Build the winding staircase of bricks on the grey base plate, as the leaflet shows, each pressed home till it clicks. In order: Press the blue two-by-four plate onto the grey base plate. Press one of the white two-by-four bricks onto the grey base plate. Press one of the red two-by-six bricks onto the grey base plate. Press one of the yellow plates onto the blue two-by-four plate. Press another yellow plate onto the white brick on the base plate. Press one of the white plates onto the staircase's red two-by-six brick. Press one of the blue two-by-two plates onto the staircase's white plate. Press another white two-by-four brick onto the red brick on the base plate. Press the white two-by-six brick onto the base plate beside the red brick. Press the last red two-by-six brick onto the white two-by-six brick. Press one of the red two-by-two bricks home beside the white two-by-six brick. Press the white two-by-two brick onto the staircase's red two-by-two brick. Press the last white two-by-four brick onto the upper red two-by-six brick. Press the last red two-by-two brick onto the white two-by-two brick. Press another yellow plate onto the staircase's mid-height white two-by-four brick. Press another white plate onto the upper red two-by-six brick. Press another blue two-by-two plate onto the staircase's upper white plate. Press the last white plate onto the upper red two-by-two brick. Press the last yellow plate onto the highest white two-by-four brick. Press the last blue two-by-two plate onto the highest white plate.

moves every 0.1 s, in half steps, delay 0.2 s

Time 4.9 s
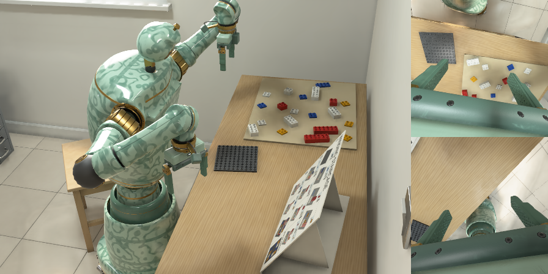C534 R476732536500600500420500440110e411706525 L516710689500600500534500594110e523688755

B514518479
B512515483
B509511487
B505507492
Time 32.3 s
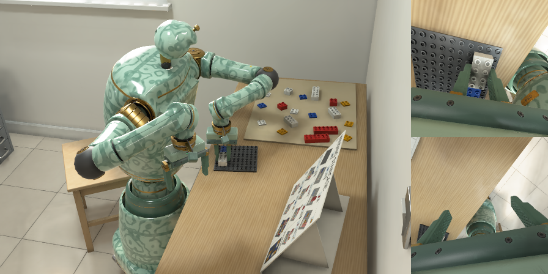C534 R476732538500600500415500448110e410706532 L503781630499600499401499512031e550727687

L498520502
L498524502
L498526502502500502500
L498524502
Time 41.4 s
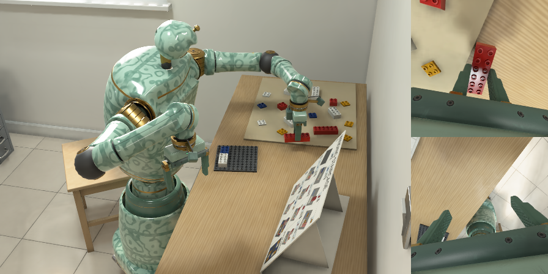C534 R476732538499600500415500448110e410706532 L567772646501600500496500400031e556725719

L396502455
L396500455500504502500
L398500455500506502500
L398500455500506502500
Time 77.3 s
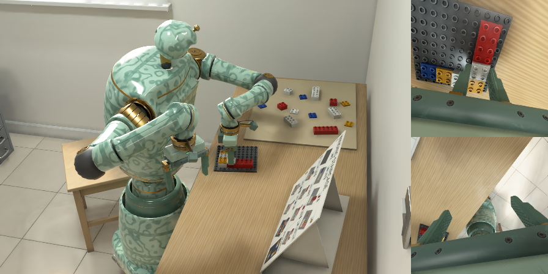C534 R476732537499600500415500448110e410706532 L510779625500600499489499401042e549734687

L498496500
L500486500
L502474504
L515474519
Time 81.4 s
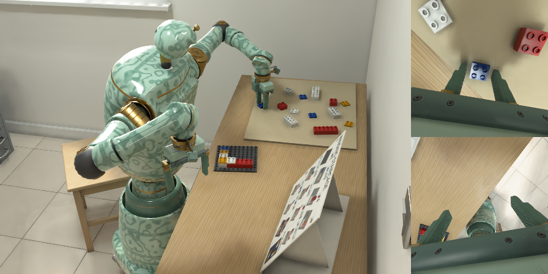C534 R476732538500600500415500448110e410706532 L551784730500600500542500409039e509717789

hold
L498490500
L498476496
L499462478
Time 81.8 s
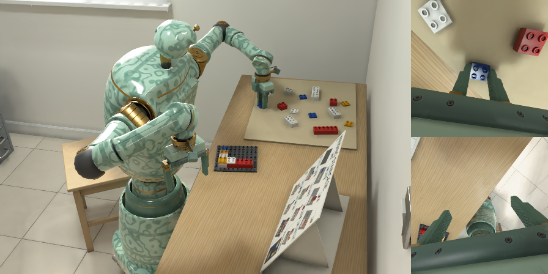C534 R476732538499600500415500448110e410706532 L551782730500600500542500409031e509717789

L499454448500502500500
L498458420500506502500
L495472404500510502500
L491484395498514500500
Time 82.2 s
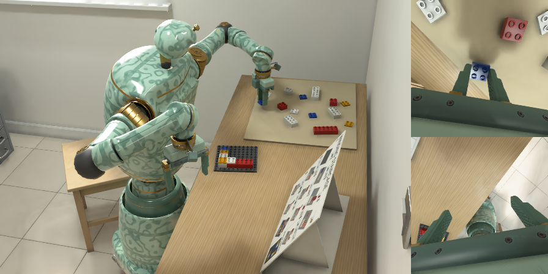C534 R476732538500600500415500448110e410706532 L551774720500600500540500408031e517720785

L489492393498518500500e588524428
L483496395498518500500
L479498395500518500500
L475500397500518500500
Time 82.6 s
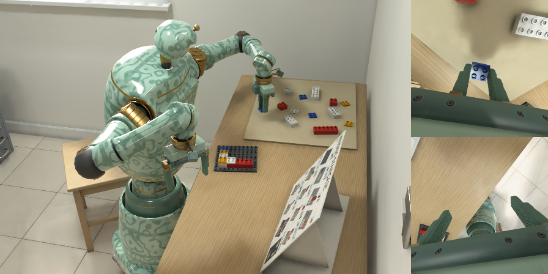C534 R476732538499600500415499448110e410706532 L547772695500600500528500404031e536725769

L473500397498516500500
L467500398498516500500
L463500400498518500500
L459500402498518500500
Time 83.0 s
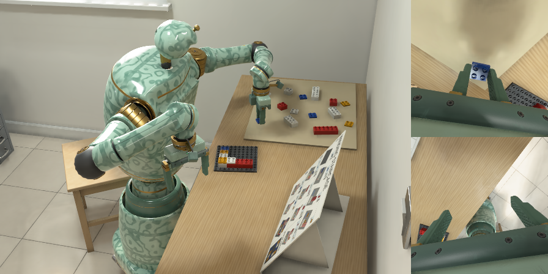C534 R476732538499600500415499448110e410706532 L542772675500600500517500401031e550729747

L455498404498516500500
L451498405498516500500
L449500407498518500500
L445500409498518500500
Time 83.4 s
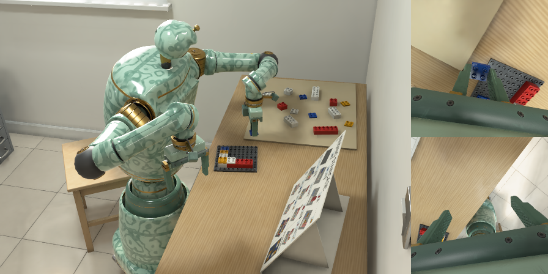C534 R476732538499600500415499448110e410706532 L532772655500600500504500400031e555730723

L440500411498518500500
L438502415496514502500
L438504419496512502500
L447506435
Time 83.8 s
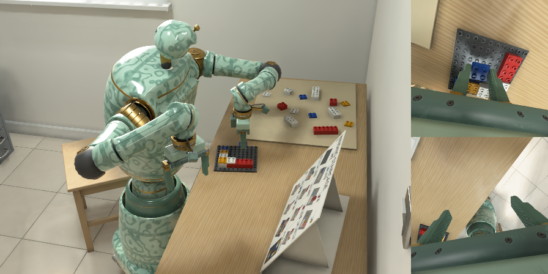C534 R476732538499600500415499448110e410706532 L518773633499600500491500400031e554730699

L462508456
L479508477
L492504492
hold
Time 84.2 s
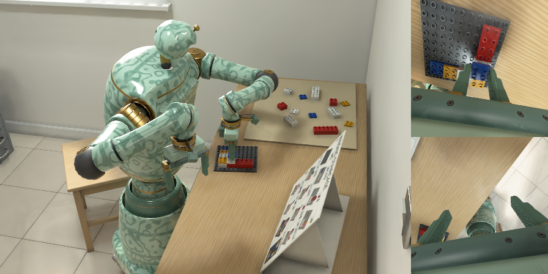C534 R476732537499600500415500448110e410706532 L511774625499600499489499401031e549731687

L500500500500502500500
hold
hold
L498504500
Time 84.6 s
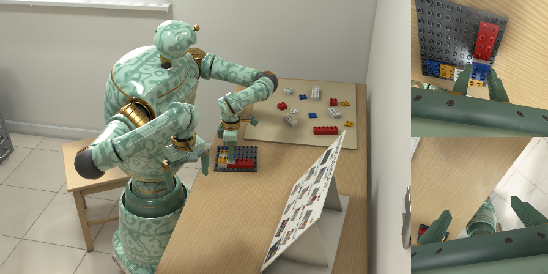C534 R476732538500600500415500448110e410706532 L511774625499600499488499401031e549731687

L498508500500500498500
L498510500
L500508502
L500506502
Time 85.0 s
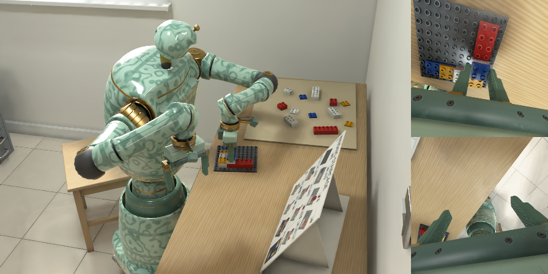C534 R476732538500600500415500448110e410706532 L510776625500600499488499401031e549732687

L500506502
L498510500
L498514500
L498516500
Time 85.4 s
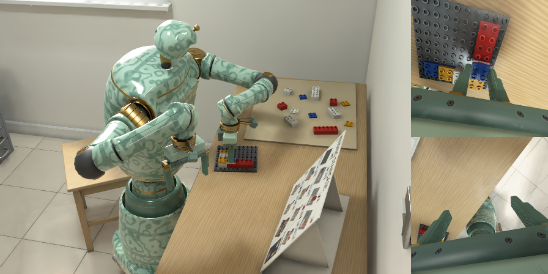C534 R476732538500600500415500448110e410706532 L510777625500600499488499401031e549733687

L500514500
L500514500
hold
hold
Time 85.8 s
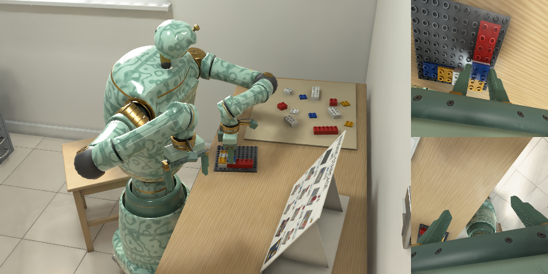C534 R476732538500600500415500448110e410706532 L510778625500600499488499401031e549733687

L500506500
L500500500500502500510
L498498500500502500509
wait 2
L500496502
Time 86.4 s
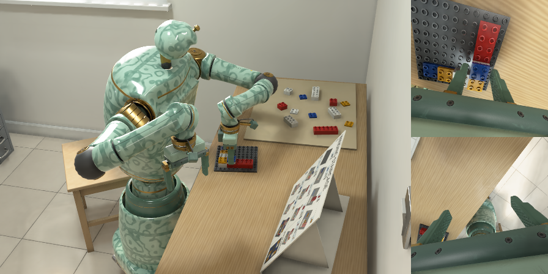C534 R476732537499600500415500448110e410706532 L510778625500600499488499401040e549733687

L500484502
L502472502
L511472513
L527478529500502500506
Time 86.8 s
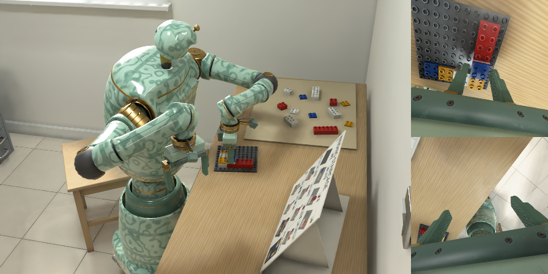C534 R476732538500600500415500448110e410706532 L510775625500600499487499401040e549731687

L547486550500514500500
L563492565502526500500
L568496574502532500500e523488595
L568498574502536500500
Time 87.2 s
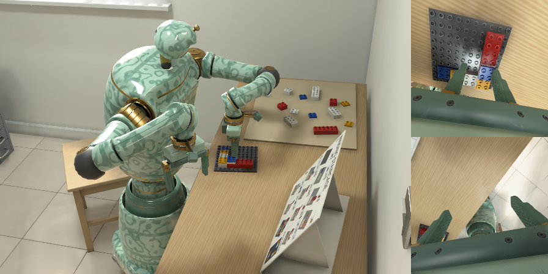C534 R476732538500600500415500448110e410706532 L520771634500600499478499402046e554727699

L568500574502538500500
L568498574500538500500
L568498574500538500500
L568498572502536500500
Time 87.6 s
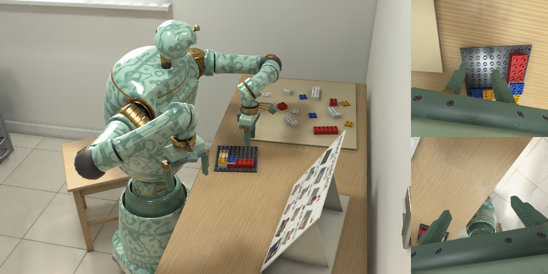C534 R476732538500600500415500448110e410706532 L533771648500600499455499411046e556724720

L568500572502536500500
L568498572502538500500
L568500574502538500500
L568498572500538500500
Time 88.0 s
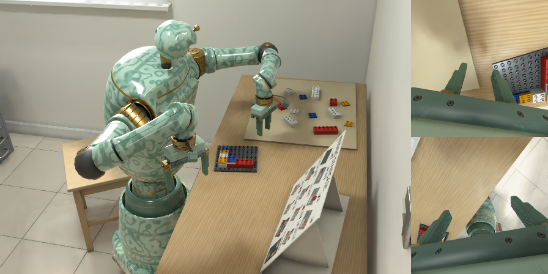C534 R476732538500600500415500448110e410706532 L550771665500600500430499428046e553720739

L568500572500538500500
L568502572500538498500
L568508572500532500500
L565512569500524500500
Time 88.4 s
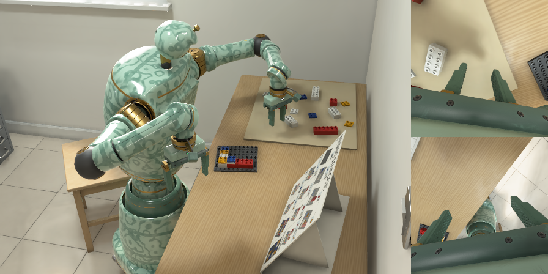C534 R476732538500600500415500448110e410706532 L564771678500600499415499448046e548718752

L549518553502514498500
L528520531
L511512511
hold
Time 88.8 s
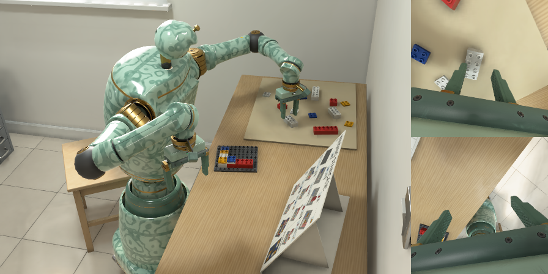C534 R476732538500600500415500448110e410706532 L576775691500600500408500461046e545718758

hold
hold
L500504500
L502510500
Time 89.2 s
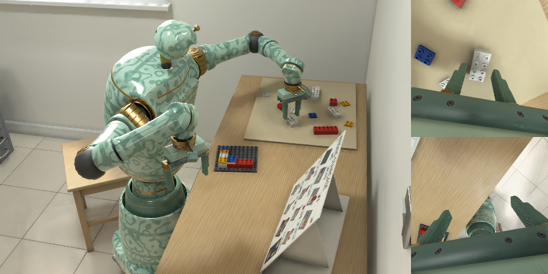C534 R476732538500600500415500448110e410706532 L577776692501600500408501461046e545718758

L500520500
L500526500
L500524502
L500514502
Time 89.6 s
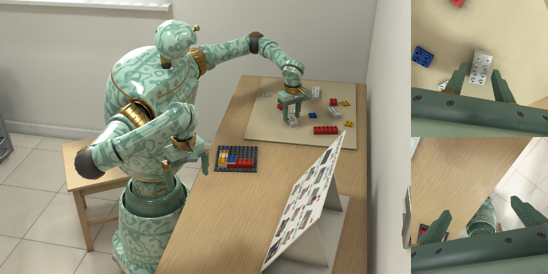C534 R476732538500600500415500448110e410706532 L577780692500600500408500461046e545720758

L498506500
hold
hold
hold
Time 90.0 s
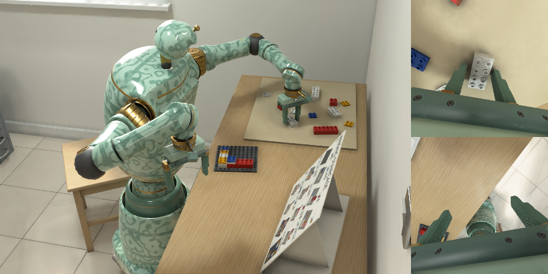C534 R476732538500600500415500448110e410706532 L577782692500600500408500461046e545721758

L500500502500500500474
hold
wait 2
L498490498
L496476498
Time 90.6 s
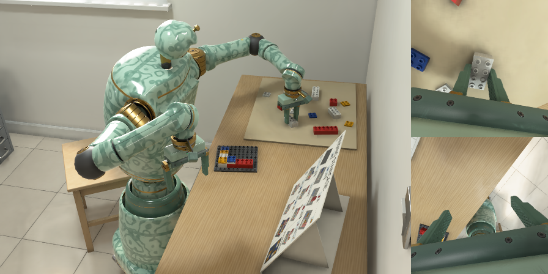C534 R476732538499600500415500448110e410706532 L577782692500600500408500461031e545721758

L487462483500496500500
L470452462500492500500
L455454444500484500500
L447468435500474502500
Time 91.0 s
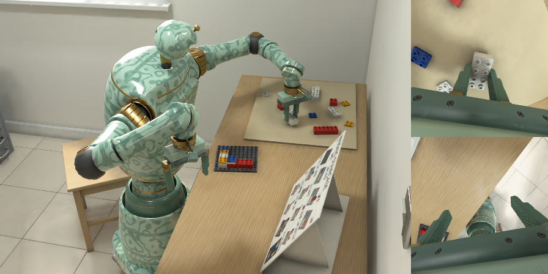C534 R476732538499600500415500448110e410706532 L575776689501600500409501459031e546718756

L445482433500468502500
L447490431498466500500
L447496431498466500500
L445498433500464500500
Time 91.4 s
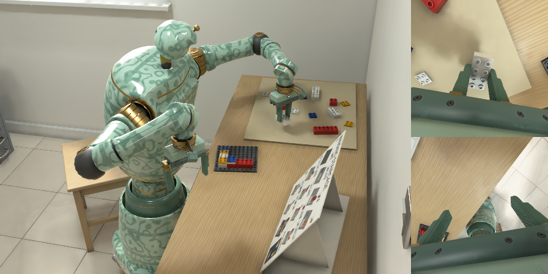C534 R476732538499600500415499448110e410706532 L564770676500600500418500442031e551718746

L445498433500464500500
L447500433498464500500
L447500433498466500500
L447500433500466500500
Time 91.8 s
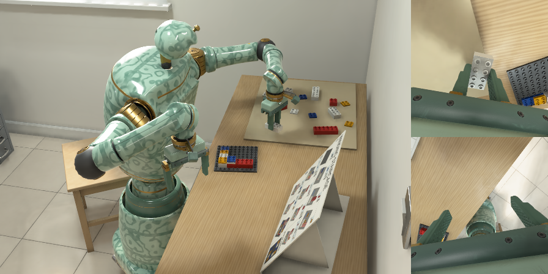C534 R476732538499600500415500448110e410706532 L551770659500600500439500421031e555720732

L445500431500464500500
L445500431498464500500
L447498433498464500500
L447500433498464502500
